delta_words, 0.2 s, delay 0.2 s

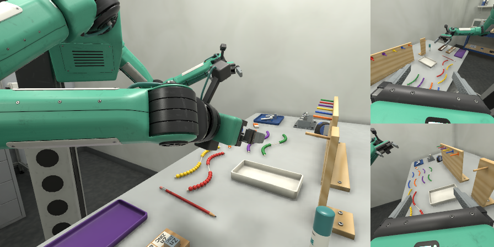R 105 138 440, 60 34 73, 75 8 -65, 110. L 174 44 911, 1 28 -96, -99 14 3, 110. Camera 313, 0 27 96, 100 1 0

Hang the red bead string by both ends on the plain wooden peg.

R left 58 down 46 away 13 tipnear 9 cw 6 tipleft 11 close 31 L left 9 down 67 near 74 tipaway 14 cw 7 tipright 2 close 31
